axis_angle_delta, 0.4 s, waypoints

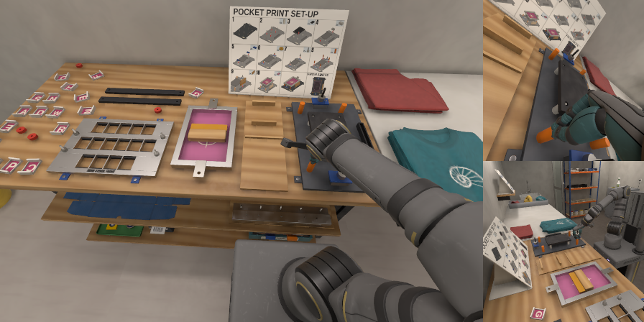R 371 -26 68, 1 0 -100, 87 -50 0, 0, tips 11 33 105, 18 39 104, 4 40 104. Base. Head 3 54. Camera 11 162 542, 58 3 -81, 5 -100 0

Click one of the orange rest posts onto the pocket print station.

position: 0.1 0.0 -0.1; rotation: -0.30 0.89 -0.35 0.1; thumb: 0.2 1.2 -0.4; index: -0.1 -0.5 -0.2; middle: 0.0 -0.1 0.0
base: 0.0 0.0 0.0
